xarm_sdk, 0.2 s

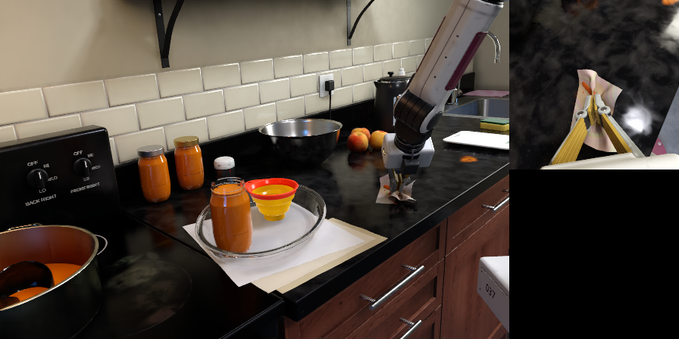R 233 -379 21, -2 -60 -80, -100 3 0, 2. Camera 509 653 409, 7 -95 -30, -100 -5 -7
arm.set_servo_cartesian([233.2, -379.2, 21.0, -180.0, -36.7, -91.8])
arm.set_gripper_position(13)

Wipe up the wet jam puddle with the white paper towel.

arm.set_servo_cartesian([233.4, -374.2, 19.0, -180.0, -36.7, -91.8])
arm.set_gripper_position(32)
